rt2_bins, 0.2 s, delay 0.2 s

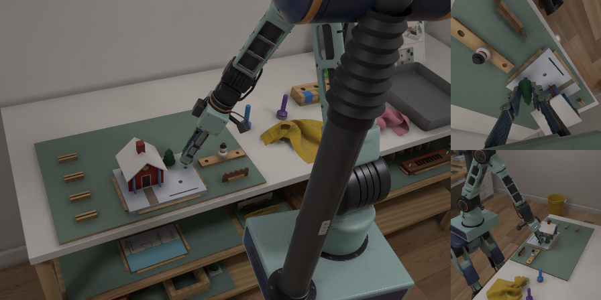R 421 214 80, 13 37 -92, -94 34 0, 27. Base. Camera -451 427 884, 71 -26 -66, -27 -96 8

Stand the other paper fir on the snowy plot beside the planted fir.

0 128 129 125 128 128 128 210 128 128 128
